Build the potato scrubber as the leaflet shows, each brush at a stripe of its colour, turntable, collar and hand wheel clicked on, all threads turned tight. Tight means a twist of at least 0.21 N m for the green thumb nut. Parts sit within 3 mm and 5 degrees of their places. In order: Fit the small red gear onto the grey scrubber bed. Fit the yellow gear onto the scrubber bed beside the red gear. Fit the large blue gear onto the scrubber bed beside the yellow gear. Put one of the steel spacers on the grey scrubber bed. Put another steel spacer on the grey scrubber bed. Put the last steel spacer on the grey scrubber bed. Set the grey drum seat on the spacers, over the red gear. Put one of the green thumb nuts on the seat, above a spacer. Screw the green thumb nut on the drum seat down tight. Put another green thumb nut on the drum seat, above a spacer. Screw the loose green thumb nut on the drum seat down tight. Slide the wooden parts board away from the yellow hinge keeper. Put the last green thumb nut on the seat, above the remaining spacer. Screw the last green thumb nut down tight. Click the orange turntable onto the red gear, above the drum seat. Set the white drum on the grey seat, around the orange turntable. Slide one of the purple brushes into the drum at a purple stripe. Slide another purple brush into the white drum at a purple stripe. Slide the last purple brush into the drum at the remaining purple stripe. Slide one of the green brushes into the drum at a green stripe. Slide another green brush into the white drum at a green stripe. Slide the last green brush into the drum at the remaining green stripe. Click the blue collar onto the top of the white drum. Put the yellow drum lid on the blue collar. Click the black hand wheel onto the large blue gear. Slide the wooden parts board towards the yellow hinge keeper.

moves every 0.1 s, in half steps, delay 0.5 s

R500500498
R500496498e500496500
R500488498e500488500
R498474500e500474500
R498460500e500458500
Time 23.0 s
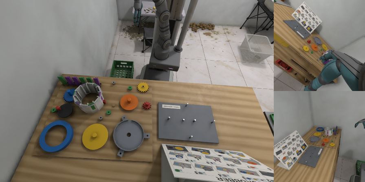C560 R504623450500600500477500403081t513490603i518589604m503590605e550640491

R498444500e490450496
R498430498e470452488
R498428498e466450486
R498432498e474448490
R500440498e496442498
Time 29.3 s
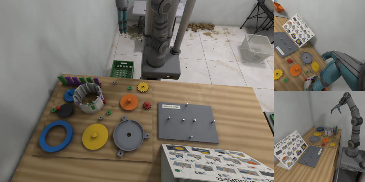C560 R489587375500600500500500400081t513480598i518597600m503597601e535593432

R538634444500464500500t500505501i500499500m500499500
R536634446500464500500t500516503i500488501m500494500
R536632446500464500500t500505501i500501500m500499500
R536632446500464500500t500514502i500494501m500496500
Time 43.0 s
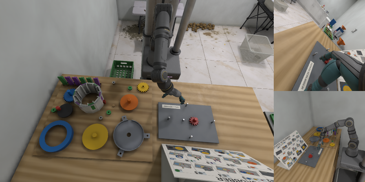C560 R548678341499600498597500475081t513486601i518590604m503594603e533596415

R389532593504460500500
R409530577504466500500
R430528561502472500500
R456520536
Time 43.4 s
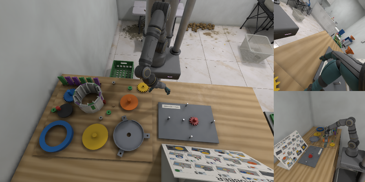C560 R532681354499600498600501495081t513486601i518590604m503594603e531596416

hold
Ri500503498
R496502502i500503498
hold
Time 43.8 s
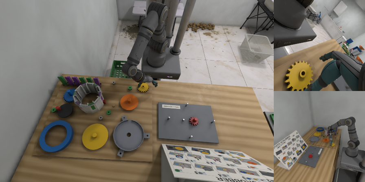C560 R516685367500600500599500515081t513486601i518590604m503594603e527597416

hold
R500514498502500502500
R500528498
R500540498
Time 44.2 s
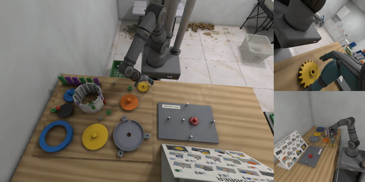C560 R512687371500600500598500521081t513485601i518590604m503594603e525597415

R500540498
R500528500
hold
hold
hold
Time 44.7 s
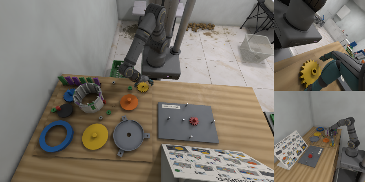C560 R512690371500600501598500521081t513485601i518590604m503594603e524598414

hold
hold
hold
R500500498
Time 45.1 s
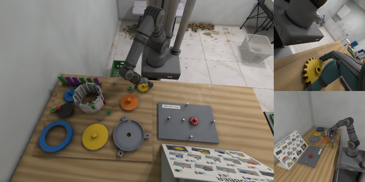C560 R512694371500600501598500521081t513485601i518590604m503594603e523599412

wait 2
Rt500506502i500494501m500494502
hold
Ri500494501
Rm500496501
Rt500501501m500494500
hold
Rt500497499m500495500
Rm500495500
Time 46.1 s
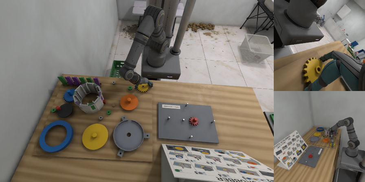C560 R512694371499600501598500521081t513489603i517584606m503590605e523599412

Ri501507498m500495500
Rm500495500
Rm500495500
Ri500504499m500495500
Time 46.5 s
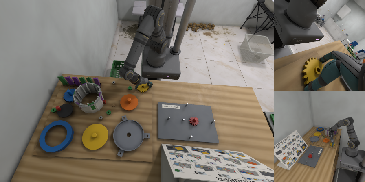C560 R512694371499600501598500521079t513491604i517580607m503584605e523599412

Ri500503499m500495500
Rm500495500
Rm500495500
Rm500495500
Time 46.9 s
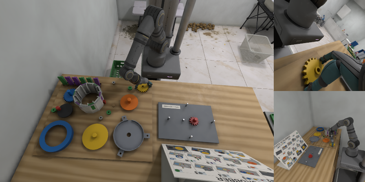C560 R512694371499600501598500521080t513488602i518583606m503579605e523599412

Rm500495500
Rt500501500m500499500
Rt500510503i500496501m500498500
Rt500520504i499489502m500495499
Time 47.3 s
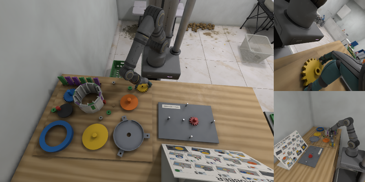C560 R512694371499600501598500521080t513488602i518585605m503574605e523599412

Rt500527504i499485503m500492499
Rm500490498
Rt500525503i500491500m500484497
Rt500524503
hold
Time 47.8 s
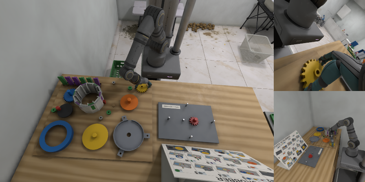C560 R512694371499600501598500521075t513489603i518583606m503571605e523599412

Rt499524502
Rt500525502i500492499m500487498
hold
hold
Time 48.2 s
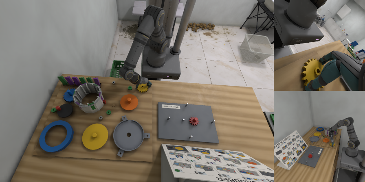C560 R512694371499600501598501521066t513495605i517575608m503572605e523599412

hold
hold
R510486490500504498500t500526502i501491500
R522470476500512498500
R546456452500524498500
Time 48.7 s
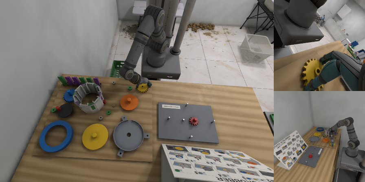C560 R512694371499600500598501521065t513495605i516573607m503572605e523599412

R565452429500536500500
R581452413500544500500
R589454405500548500500
R593456403500550500500
R593460401500550498500
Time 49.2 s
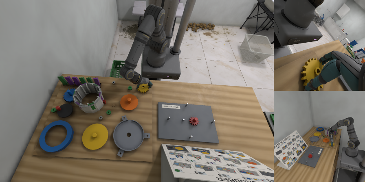C560 R514692369500600500598500518065t514495605i516573607m503572605e523599413

R593462401500552498500
R593464401500552498500
R593466401500552500500
R595470401498552500500
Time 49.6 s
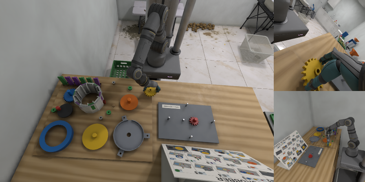C560 R525684356499600501600501496065t514495605i517573607m503572606e527597414

R595474401498552500500
R595480401498552498500
R593488399498552498500
R591498401498550498500
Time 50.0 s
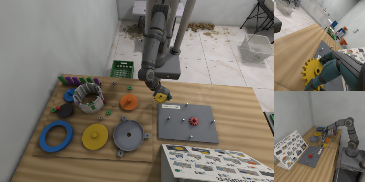C560 R540679341499600502595501470065t514495605i517573607m503572606e531597414

R583524409498546500500
R573548423498540500500
R550566448498528500500
R528566470
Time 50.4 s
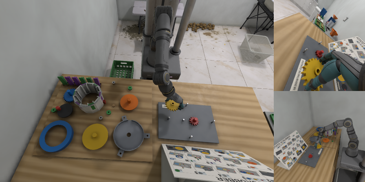C560 R554675327500600502584501445064t514496605i517573607m503572606e534598410

R510548486
R502528496
hold
hold
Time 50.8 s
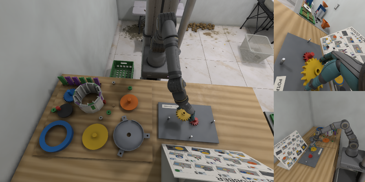C560 R567679313500600502568501427064t514496605i517573607m503572606e537601402

hold
hold
R498500500500500504500
R496502500500496510500
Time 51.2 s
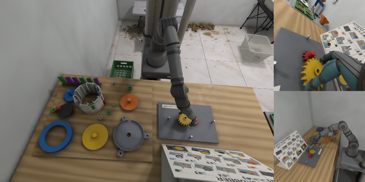C560 R569686311500600501565501424064t514496605i517573607m503572606e539604397

R496504500500496512500
R496508500498496510500t500515498i500494499m500491498
R496512500t500516496i500490498m500487498
R498514500500498504500
R498514500t500515496i500491498m501488498
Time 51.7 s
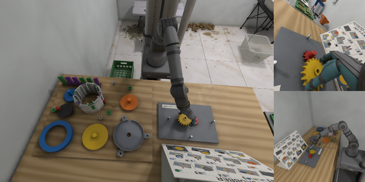C560 R569686311500600501565501424057t513500606i517571607m503569605e539604397

R500516498t502524493i500482496m501483498
R500520500500500500500i500484496
R500500498
R498498500i500490497m500489496
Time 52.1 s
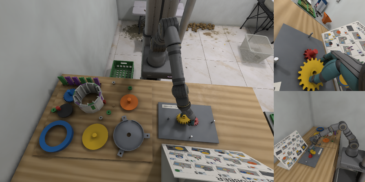C560 R569687311495600500566504425035t513514606i517564606m503558604e540604397

hold
hold
R500500500
Rt503525494i500493499
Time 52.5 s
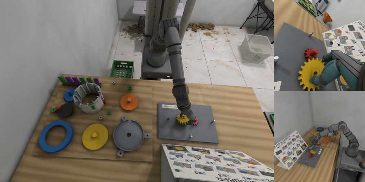C560 R569688311493600501566505425028t512513605i517557604m504550606e541605397

R500500500
R496488504498508498500
R492476510498516498500
R486474520498528496500m500490496
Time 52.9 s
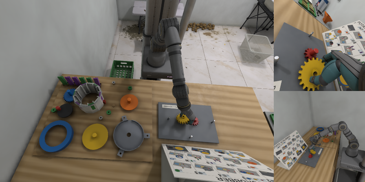C560 R569688311493600501566505425027t513513605i517556603m504550606e540605397

R482480526498540496500t501519495i500490498m500488496
R478490532498548496500m501487495
R476496534498552496500t501518494
R474498536498552496500t501520493i500494498m503490495
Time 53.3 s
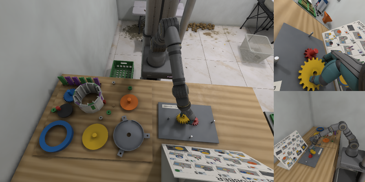C560 R568687311494600501564504424014t514523603i517553603m504546604e540604398

R474498536498552496500
R474498536498552496500
R474498536498554496500t499520493i500496499
R474500536498554496500t499518494i501497500
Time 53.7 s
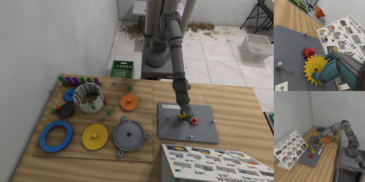C560 R566684315496600501549503413011t515523604i517549603m501542604e542601403

R474500536498552496500i501496499m503490494
R478510530498544496500t498516495i500497500
R484520522498534496500t498518494i500496499
R490522512498522498500
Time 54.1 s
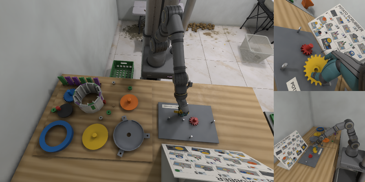C560 R562684320498600501524501403011t515523604i517549603m501542605e545597411

hold
Rt499515496i500498500
Rt500516495i500497499
Rt500518494i500496499m502488493
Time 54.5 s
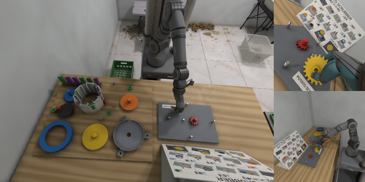C560 R559685326500600499496499400012t514522604i517550604m503543605e548596418

Rt500519493i500494498
R498500498t500519494i500495499m502488492
Rm502487492
hold
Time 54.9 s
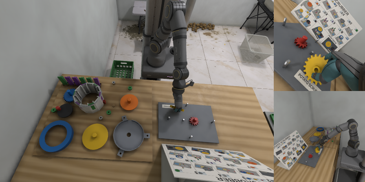C560 R558687327501600499491499400011t513523604i517550604m503542605e549596418

hold
R498500500
hold
hold
R498500498
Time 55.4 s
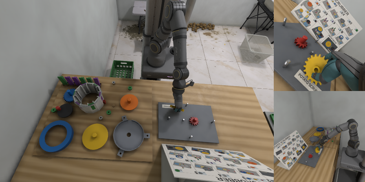C560 R558687327501600499491499400010t513523604i518549603m503542604e549596418

hold
R498502498t499510497i500499499m501494496
R498506500t499500500i500499500m500500501
R498508500t499499500i500501500m500501500
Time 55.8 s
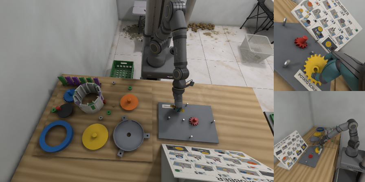C560 R558686327501600499491499400010t514523604i518549603m503541604e549596418

Rt499498500i500502500m499502500
Rt500498500i500503500m500502499
Rt500497500i500503501m500503500
Rt499491500i500510501m500514500
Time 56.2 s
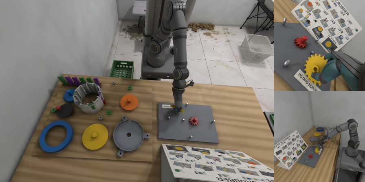C560 R558686327501600499491499400009t515523604i518549604m504541604e549596418

Rt499487501i500516502m500522501
Rt499484500i500521501m500525501
Rt499483501i500522501m500524501
Rt500482499i500521499m500522500
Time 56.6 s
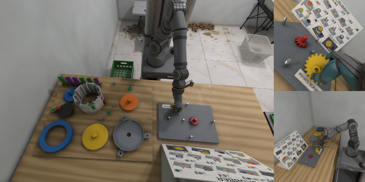C560 R558688327501600499491499400015t514520604i518551604m504544604e550596418

Rt500482497i500519497m500520500
Rt500482493i500518493m500519496
Rt497485492i500515492m500516494
Rt499491495
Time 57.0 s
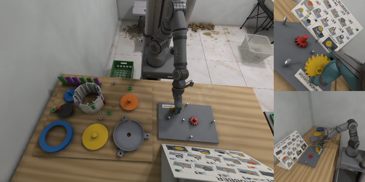C560 R558688327501600499491499400048t513507605i518569606m503566605e550596418

Rt500497498m500506497
Rt502500500i500501499
Rt503501501i500499502
R500502500t501500500i500498502
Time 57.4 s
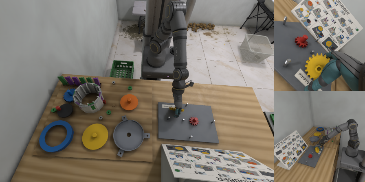C560 R558688327501600499491499400081t513485601i518593602m503591604e550596418

hold
R498506500t499500500
R498506500
R498508498
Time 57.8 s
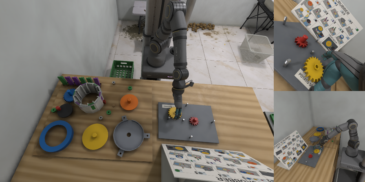C560 R558688327501600499491499400081t512480598i518600597m503598600e550596418

R498510498
R498510498
R498512500
R500510500
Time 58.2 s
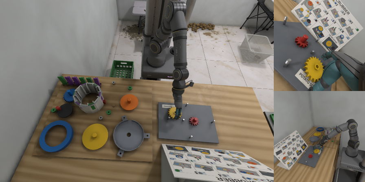C560 R558688327501600499491499400081t513480598i518598599m503599600e550596417

R500510500
R500510500
R498510500
R498510500
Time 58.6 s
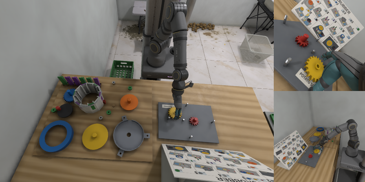C560 R558689327501600499491499400081t513480598i518598599m503599600e551596416

R498508500
R500506500
R500504500
hold
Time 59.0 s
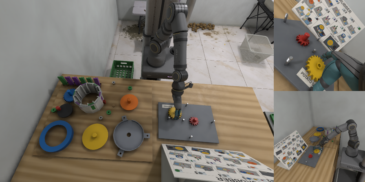C560 R558691327501600499491499400081t513480598i518598599m503599600e551597416

hold
hold
R498500490t500502501i500497502m500497502
R496500482t500504502i500495503m500495503
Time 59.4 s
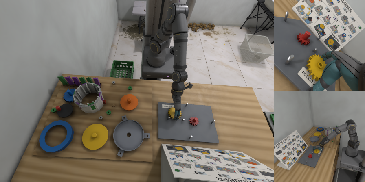C560 R558692327501600499491499400081t513480598i518598599m503599600e552597415

R496500474
R494498474t500503502
R496500480
Rt500501501
Rt500501500i500498501m500499501
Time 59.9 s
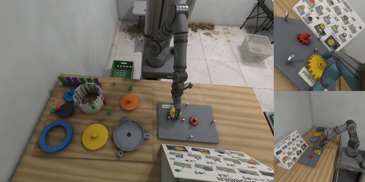C560 R558693327501600499491499400081t513481599i518597600m503598601e552597414

Rt500501500i501500500m500500501
Ri500501500
Ri500501499
Rt500502501i500497501m500496501
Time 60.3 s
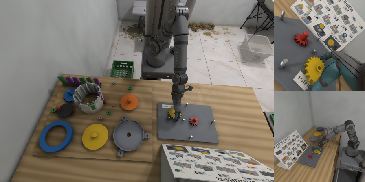C560 R558693323500600499491499400081t513484601i518593602m503594603e552598412

Rt500504503i500494503m500493502
Ri500496502m500494501
Rt500504502i500497502m500495501
R498498500500502502500t500505502i500497501m500495500
Rm500495500
Rt500504501i500497501m500495500
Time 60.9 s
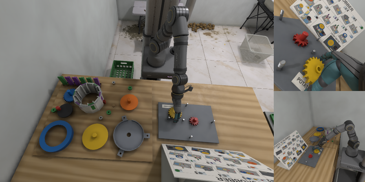C560 R558693323501600499491499400081t512486601i518592603m503592604e552598411

R498500500500500500500t500504500i500494500m500495500
Rt500506500i500494500m500495500
Rt500506500m500495500
Rt500506500i500495500m500495500
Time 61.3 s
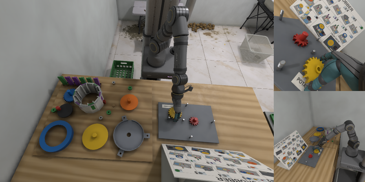C560 R558693323500600499490499400081t512490603i518588605m503587605e552598412

Rt500502500i500499500m500499500
Rt500511501i500493501m500496500
Rt500521501i500487501m500493500
Rt501529500i499482501m500491500
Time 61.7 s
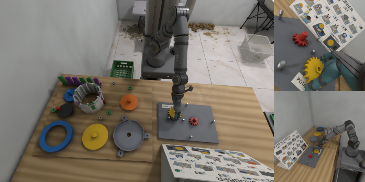C560 R558693323500600499490499401073t513495604i518581605m504581605e553598412

Rm500490500
Rt501527499i500483500m500489500
Rm500489499
hold
hold
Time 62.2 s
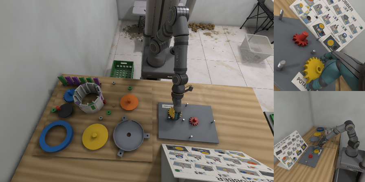C560 R558693323500600499490499401067t513500604i518578605m504579605e553598412

R500482498
R502462496500502500500
R514444482500508500500
R530440466500516500500
R546460450500524500500
R554484442500528500500
R548506448498526500500
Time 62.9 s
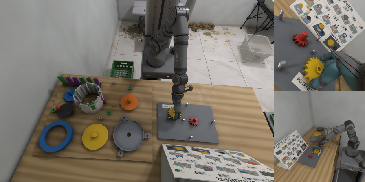C560 R558692323500600499490499400064t513501605i517576606m504578605e553598412

R538518460498520500500
R522516476
hold
hold
